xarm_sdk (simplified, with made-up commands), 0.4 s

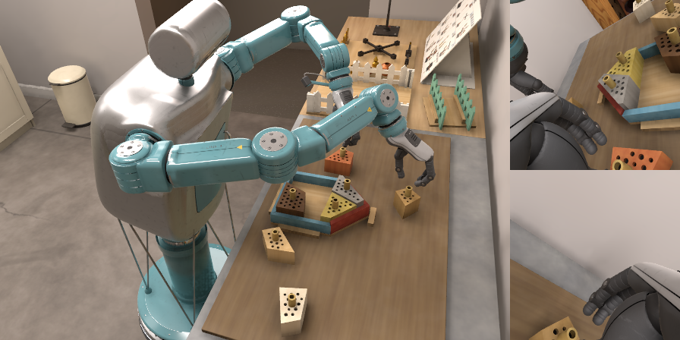R 680 53 125, -1 0 -100, 96 -26 -1, 28, tips 15 25 124, 24 69 126, 6 68 125. L 492 180 122, 0 0 -100, -64 77 0, 29, tips 15 -25 125, 24 -69 125, 7 -69 125. Base. Camera 637 -830 845, -30 71 -63, 94 33 -7
right.set_servo_cartesian([680.2, 53.3, 124.6, -179.2, 0.1, 74.7])
right.set_gripper_position(251)
right.move_thumb(14.8, 25.2, 124.2)
right.move_index(23.9, 68.8, 125.5)
right.move_middle(6.2, 68.4, 125.3)
left.set_servo_cartesian([491.6, 179.7, 121.8, 179.9, -0.3, -140.0])
left.set_gripper_position(260)
left.move_thumb(15.2, -24.8, 124.9)
left.move_index(24.0, -69.1, 125.5)
left.move_middle(6.6, -69.2, 125.2)
base.move(0.0, 0.0, 0.0)

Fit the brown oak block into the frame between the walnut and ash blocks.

right.set_servo_cartesian([681.8, 53.5, 109.5, -179.8, -0.2, 75.2])
right.set_gripper_position(227)
right.move_thumb(14.8, 26.7, 124.2)
right.move_index(23.9, 66.8, 125.5)
right.move_middle(6.2, 67.3, 125.3)
left.set_servo_cartesian([491.6, 179.5, 122.2, 179.9, -0.3, -140.0])
left.set_gripper_position(259)
left.move_thumb(15.1, -24.9, 124.8)
left.move_index(24.0, -69.0, 125.5)
left.move_middle(6.6, -69.7, 125.2)
base.move(-0.1, 0.2, 0.0)
